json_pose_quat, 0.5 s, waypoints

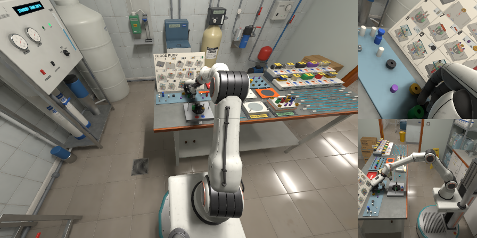R 795 -28 14, 0 0 -100, 91 41 0, 17, tips 24 40 154, 25 94 156, 9 62 105, -14 57 94, -31 56 85. Base. Camera 19 147 671, 63 -7 -77, -11 -99 0
{"arm": {"position": [0.795, -0.028, 0.014], "rotation": [0.000, 0.543, 0.840, -0.001], "gripper": 0.017, "thumb": [0.024, 0.040, 0.154], "index": [0.025, 0.094, 0.156], "middle": [0.009, 0.062, 0.105], "ring": [-0.014, 0.057, 0.094], "little": [-0.031, 0.056, 0.085]}, "base": [0.000, 0.000, 0.000]}

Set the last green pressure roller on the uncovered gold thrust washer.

{"arm": {"position": [0.795, -0.028, 0.015], "gripper": 0.008, "thumb": [0.024, 0.045, 0.154], "index": [0.025, 0.085, 0.156], "little": [-0.029, 0.056, 0.084]}}
